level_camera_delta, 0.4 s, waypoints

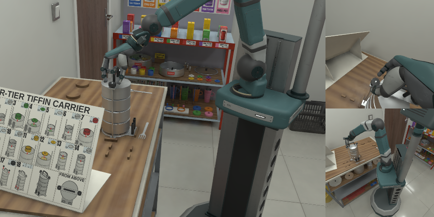R -151 462 1138, -8 93 -35, -98 0 21, 20, tips 15 23 124, 15 71 126, 6 43 76. Base. Camera 1620, 3 45 90, 100 -6 0

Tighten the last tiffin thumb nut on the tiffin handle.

R507454541493515505501t500500500i500500500m499500499 B500500500
